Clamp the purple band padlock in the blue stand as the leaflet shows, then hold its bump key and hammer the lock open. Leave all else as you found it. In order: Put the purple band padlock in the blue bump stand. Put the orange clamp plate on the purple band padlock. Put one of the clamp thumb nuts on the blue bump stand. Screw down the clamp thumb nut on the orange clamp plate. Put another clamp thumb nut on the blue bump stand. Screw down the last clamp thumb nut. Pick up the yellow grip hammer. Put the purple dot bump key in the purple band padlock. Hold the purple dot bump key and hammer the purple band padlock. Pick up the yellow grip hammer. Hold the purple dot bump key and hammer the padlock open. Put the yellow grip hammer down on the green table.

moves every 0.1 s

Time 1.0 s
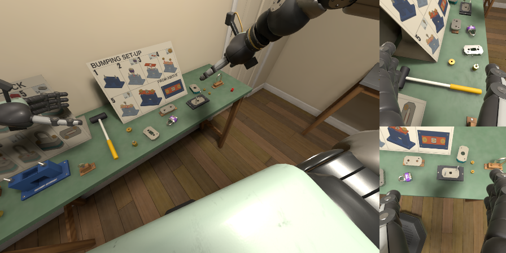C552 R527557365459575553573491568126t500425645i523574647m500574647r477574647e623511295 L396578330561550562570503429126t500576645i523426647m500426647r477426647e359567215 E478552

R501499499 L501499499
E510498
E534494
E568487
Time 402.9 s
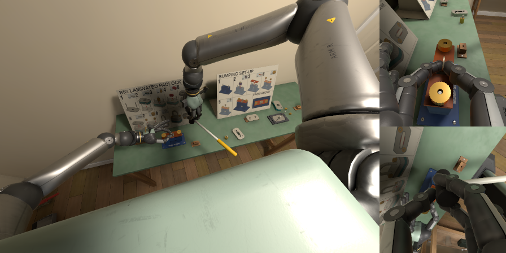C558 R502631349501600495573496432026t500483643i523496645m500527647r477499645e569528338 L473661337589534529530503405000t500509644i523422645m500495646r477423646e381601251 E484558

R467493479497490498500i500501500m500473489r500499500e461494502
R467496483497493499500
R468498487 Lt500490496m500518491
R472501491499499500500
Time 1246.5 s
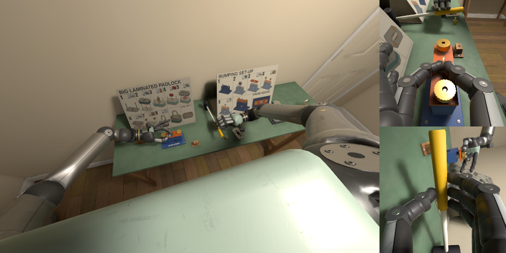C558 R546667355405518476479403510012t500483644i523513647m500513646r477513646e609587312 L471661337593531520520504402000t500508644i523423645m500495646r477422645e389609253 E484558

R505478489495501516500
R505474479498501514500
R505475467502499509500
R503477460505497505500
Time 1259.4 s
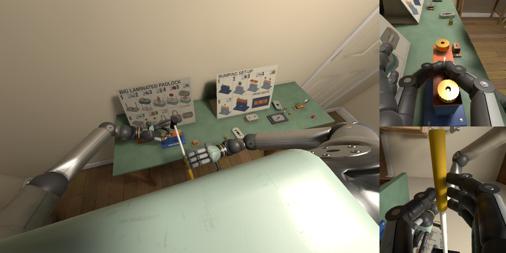C558 R498641290407496464508401490012t500482645i523513646m500512645r477512645e623588295 L471661339594530514514503401000t500509644i523423645m500496646r477422645e390607260 E484558

R495507499
hold
hold
hold
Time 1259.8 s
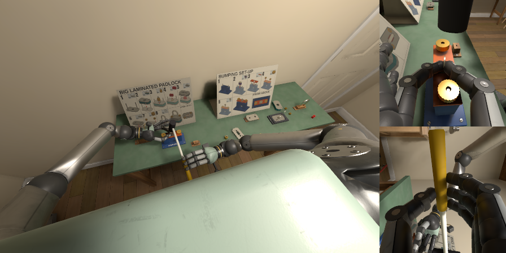C558 R497643290407496463507401493012t500482645i523512646m500512645r477512645e621590295 L471661339594530514514503401000t500509644i523423645m500496646r477422645e391607260 E484558

L500499498500492500500
L500499495500486500500
L500499495500489500500
Ri500488496 Lt500480489m500523486
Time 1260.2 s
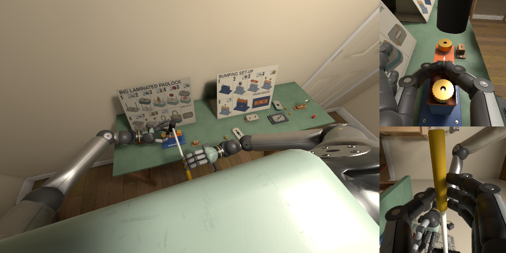C558 R497643290407496463507401493012t500482645i523512646m500512645r477512645e622590295 L471661338591531527527503404000t500509644i523423645m500495646r477422645e389611249 E484558

Lt500479489m500526484
R500500500 Lt500485492i500501501m500519489r500501500
Lt500490496m500511495r500502501
Lt500495498m500506498r500501500
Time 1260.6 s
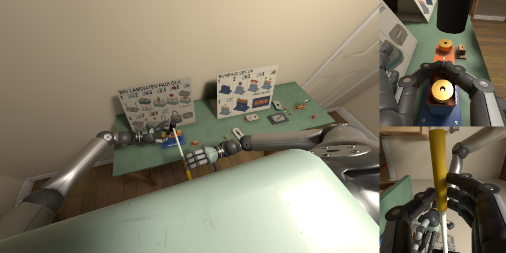C558 R497643290407496463507401493012t500482645i523513646m500512645r477512645e621590295 L471661337591531527528503404000t500509644i523423646m500494646r477424646e389611248 E484558

Lt500499500i500500499m500501500r500499500
Lt500500499m500501500
Lt500501499i500499499m500500499
hold
Lt500501500i500498499m500499499r500499499
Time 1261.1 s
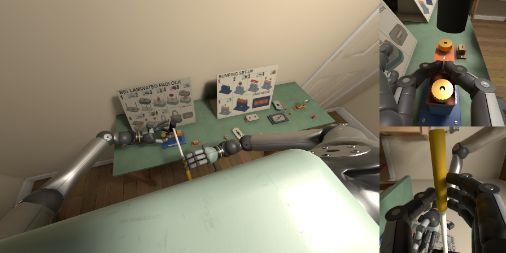C558 R497643290407496463507400493012t500482645i523513646m500512645r477512645e621590295 L471661337591531527528503404000t500511644i523423645m500493647r477422645e389611248 E484558

Lt500505500i500495498m500494499r500496498
Lt500507501i500489495m500492500r500486492
Lt500507501i500483491m500494501r500486492
Lt500504501m500497501r500487491
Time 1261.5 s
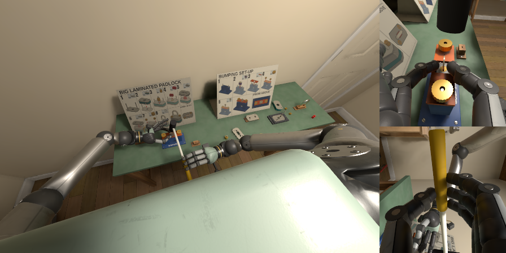C558 R497643290407496463507401493012t500482645i523513646m500512645r477512645e621590295 L471661337591530527528503404011t500516644i523412640m500486646r477412640e389611248 E484558

L500499498500498500500t500503500i500487491r500488492
L500499497500495500500t500502500i500491493r500491493
L500499497501495500500t500501500r500494495
Li500497497r500498498
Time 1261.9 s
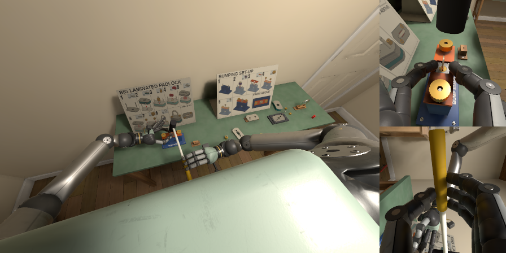C558 R497643290407496463507401493012t500482645i523513646m500512645r477512645e621590295 L472661337590531532532503405014t500518645i523399631m500486647r477401633e389612244 E484558

L500499499i500498498r500498498
hold
hold
L503499500499500502500r500497498
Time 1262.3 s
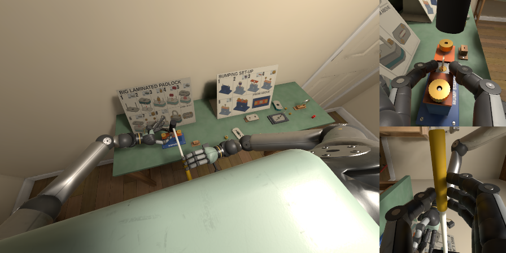C558 R497643290407496463507400493012t500482645i523513646m500512645r477512645e621590295 L471661337590530532533504406014t500518645i523398629m500486647r477403634e389612244 E484558

L505498500498499504500t500499500r500497498
Lr500496496
Lr500496497
hold
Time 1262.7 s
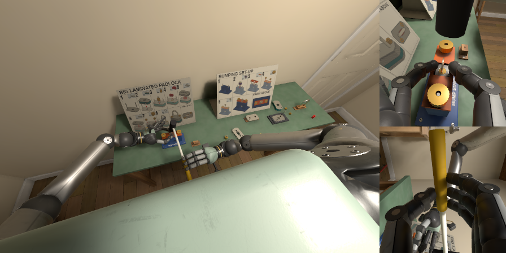C558 R497643290407496463507401493012t500482645i523513646m500512645r477512645e621590295 L473661337588534532533503406014t500518645i523398629m500486647r477401632e389612244 E484558

Lt500498500
Lt500499500m500502500
Lt500496500m500505500
Lm500505500
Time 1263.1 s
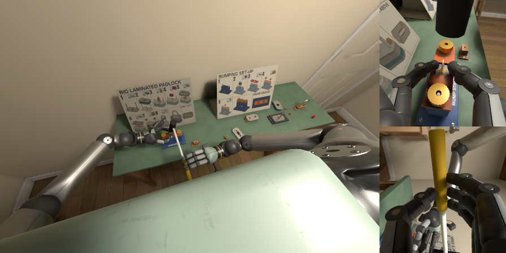C558 R497643290407496463507401493012t500482645i523513646m500512645r477512645e621590295 L473661337588534532533503406010t500516645i523398629m500487647r477398629e389612244 E484558

Lt500496501m500506500
Lt500496501m500506500
Lt500495500m500505500
Lt500494500m500501500
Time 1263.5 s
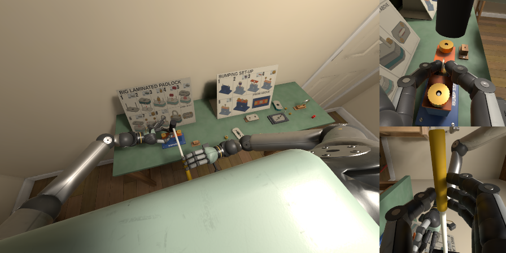C558 R497643290407496463507400493012t500482645i523513646m500512645r477512645e621590295 L473661337588534532533503406001t500511645i523398629m500493647r477397629e389612244 E484558

Lt500498500m500503499
Lt500492496i500502502m500515492r500503502
Lt500484491i500505504m500528484r500506505
Lt500479487i500506505m500534477r500506505
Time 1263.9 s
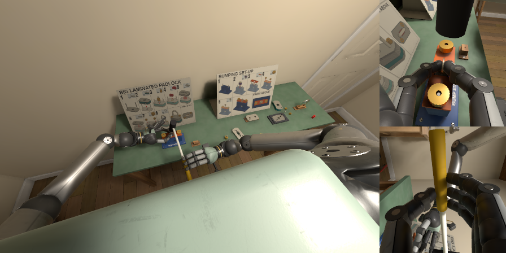C558 R497643290407496463507401493012t500482645i523513646m500512645r477512645e621590295 L473661337588534532533503406000t500508645i523400631m500494647r477400631e389612244 E484558

L500499499t500480488i500506505r500506505
Li500506505r500506505
L499499499500501500500i500507505r500507505
L499497499500502500500i500507504r500507504
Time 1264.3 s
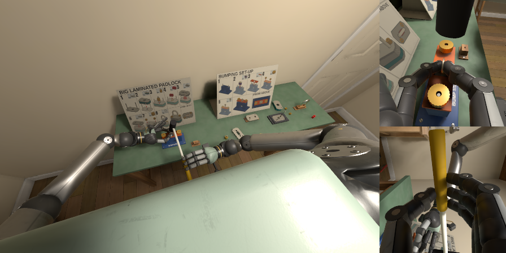C558 R497643290407496463507401493012t500482645i523513646m500512645r477512645e621590295 L473661337588534532533503406000t500508644i523407637m500495646r477407637e389612245 E484558

L500496499500503500500i500507504r500507504
L500496499i500507504r500507504
L499496499i500507504m500533478r500507504
Li500507504r500507504
